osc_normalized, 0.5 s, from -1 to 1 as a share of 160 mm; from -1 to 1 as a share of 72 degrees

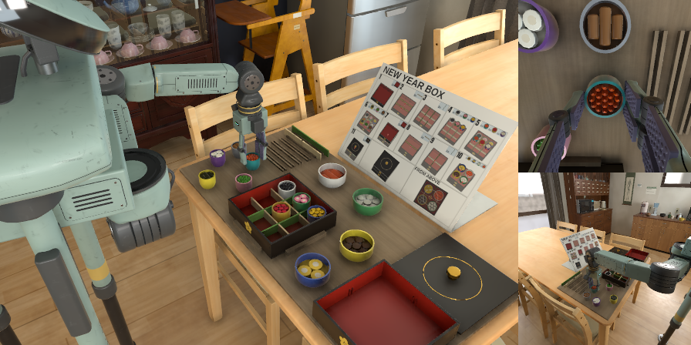R 569 379 764, 0 0 -100, 97 23 0, 46. Base. Camera 241 -670 1523, 25 76 -60, 94 -34 -3

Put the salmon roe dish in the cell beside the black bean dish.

[-0.004, -0.028, 0.301, 0.000, 0.000, 0.000, 0.37, 0.000, 0.000, 0.000]
